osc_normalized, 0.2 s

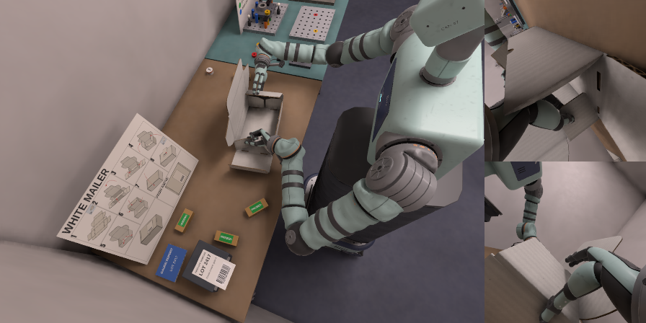R 487 -130 108, -7 76 -64, -6 64 77, 81, tips 11 -13 101, 18 89 104, 4 90 105. L 474 70 53, 88 32 -35, -32 95 6, 0, tips 14 -38 103, 14 -46 105, 5 -38 53. Base. Camera 228 515 896, 25 -38 -89, -93 -34 -12

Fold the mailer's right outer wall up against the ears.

[0.000, 0.000, 0.000, 0.000, 0.000, 0.000, -1.00, 0.000, 0.000, 0.000, 0.000, 0.000, 0.000, 0.000, 0.000, 0.000, 0.002, 0.002, 0.001, -0.006, 0.000, 0.042, 1.00, 0.000, 0.000, 0.000, 0.000, 0.000, 0.000, 0.000, 0.000, 0.000, 0.000, 0.000, 0.000]
